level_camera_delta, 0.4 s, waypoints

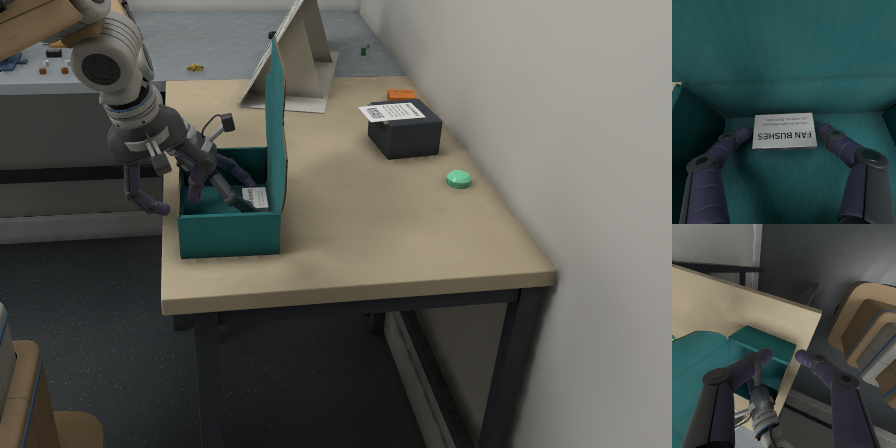R -186 485 846, 21 93 29, -89 31 -34, 26, tips 0 -21 146, 0 21 147. L -114 614 1086, 70 70 11, 15 0 -99, 77, tips 0 47 146, 0 -46 147. Base. Camera 636, 2 52 85, 100 -5 0

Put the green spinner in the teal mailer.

R500500500500500500500t500500500i500501499 L496487499500500500502t500501500i500499500 B500500500
